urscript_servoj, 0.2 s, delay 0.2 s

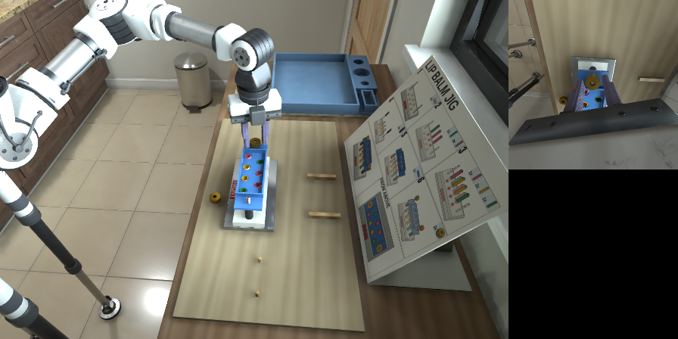R joints -38 110 89 97 70 88 -136, 745 -112 104, 0 0 -100, 98 -21 0, 33. Torso joints 604. Camera 509 -675 612, 27 66 -70, 92 -40 -3
servoj([-0.6594, 1.9182, 1.5614, 1.6870, 1.2254, 1.5346, -2.3810])
rq_move(179)
set_torso([0.604])

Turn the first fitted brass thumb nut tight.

servoj([-0.6589, 1.9181, 1.5620, 1.6866, 1.2263, 1.5344, -2.6895])
rq_move(209)
